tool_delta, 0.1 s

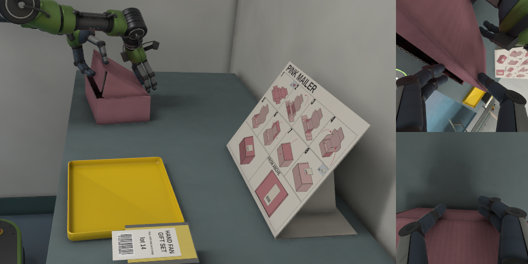R -134 502 1418, 32 94 11, 48 -6 -87, 60, tips 0 -39 146, 12 38 146, -12 38 147. L -283 433 1353, 58 75 -30, 69 -66 -31, 57, tips 0 38 145, 12 -40 146, -12 -34 146. Base. Camera 584, 4 43 90, 100 -9 0

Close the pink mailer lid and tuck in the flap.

R500500500500500500501t500500500i500500500m500500500 L497487509499499505481t500492500i500508500m500503500 B500500500
